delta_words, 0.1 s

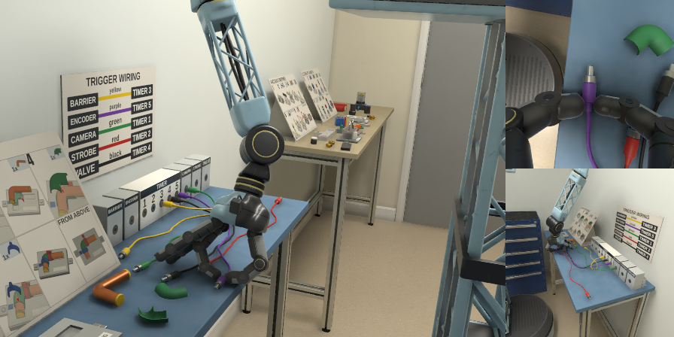R -31 484 981, -23 88 -42, -95 -12 27, 9, tips 0 -18 156, 30 124 158, 0 14 159, -30 122 158. Camera 1350, 2 25 97, 100 -6 0

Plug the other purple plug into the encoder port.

R left 1 up 2 tipaway 0 close 9t500501500i500492506m500496498r500492506
